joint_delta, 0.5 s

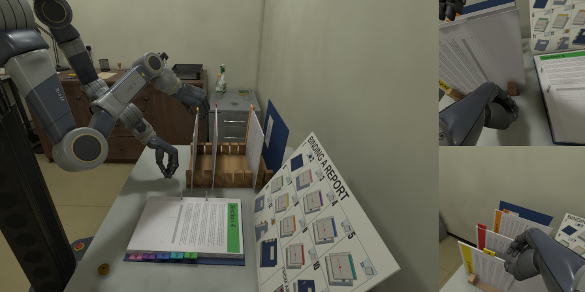R joints 34 29 -72 106 3 -74 70, 505 -28 243, 17 39 -90, 96 -26 7, 13, tips 15 33 124, 21 61 125, 4 62 125, -13 62 122, -28 63 109. L joints 19 16 -84 82 -10 -55 85, 381 -104 50, -7 -39 -92, -99 -6 10, 0, tips 15 -42 124, 22 -51 126, 4 -49 125, -12 -51 122, -28 -53 109. Torso joints 680. Base. Camera 339 -854 561, 26 84 -48, 96 -29 1

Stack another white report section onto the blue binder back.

R538460459479466549496491t500503500i500496500m500498500r500496500l500496500 L500500500500500500500501t501497500i500502499m500500500r500500500l500500500 B500500500
